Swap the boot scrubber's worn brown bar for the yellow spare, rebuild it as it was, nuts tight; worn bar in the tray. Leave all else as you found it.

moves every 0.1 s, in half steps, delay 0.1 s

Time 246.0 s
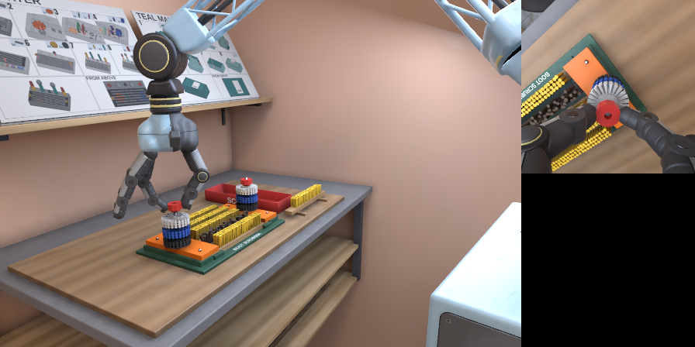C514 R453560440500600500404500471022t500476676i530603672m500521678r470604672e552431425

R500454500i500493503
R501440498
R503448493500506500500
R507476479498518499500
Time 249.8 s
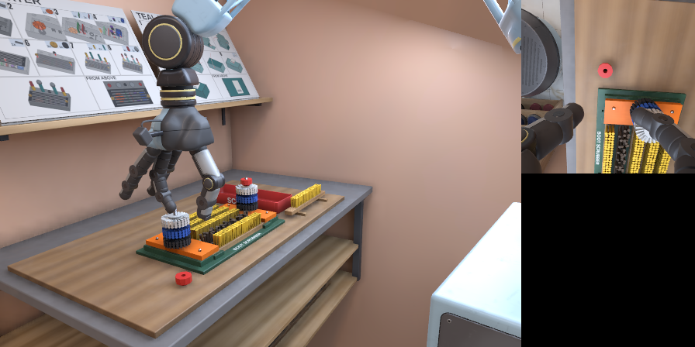C514 R465554425499600500422500562055t500459676i530624657m500538678r470615665e556416403

R535474597501568498500
R535478597501568498500r500506495
R535478599500568500500
R535478597500568500500r500505496
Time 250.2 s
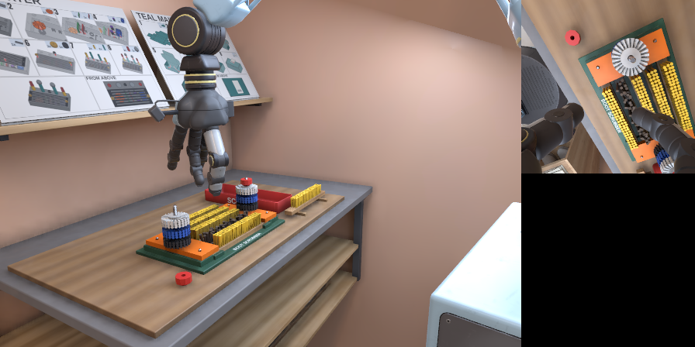C514 R471549443500600500456500590055t500459676i530624657m500538678r470618663e558415403

R534478596503568499500r500505496e508504517
R534480596503566499500r500505496
R535478597503566499500r500503497
R535478597500568500500
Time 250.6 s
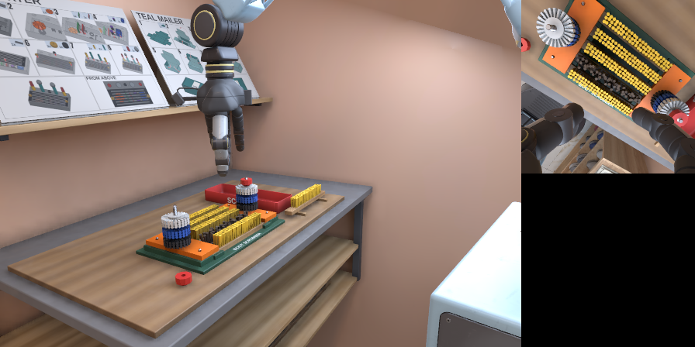C514 R479544464500600500506500600055t500459676i530624657m500538678r470623659e560416407

R534478596500568500500
R534482594501566498500
R531490586503560499500
R523516565503546499500
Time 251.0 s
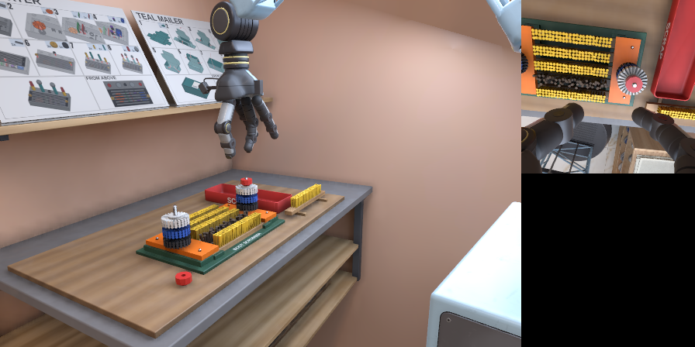C514 R486540485500600499554501584055t500459676i530624657m500538678r470624657e559419411

R516540547503532499500
R507554523502516501500
R501554507
R503534499
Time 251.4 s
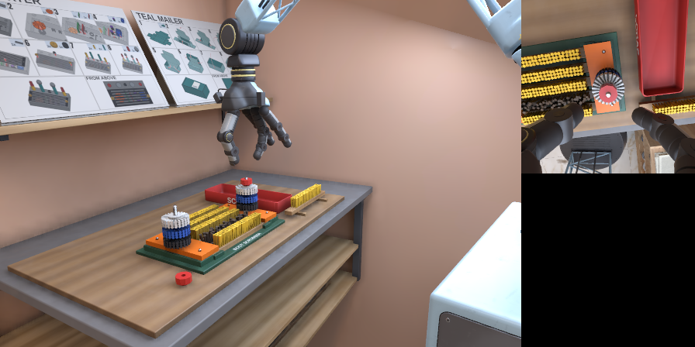C514 R489550493500600500570500572055t500459676i530624657m500538678r470625657e556424418

hold
hold
hold
R497514501t500502500m500498500
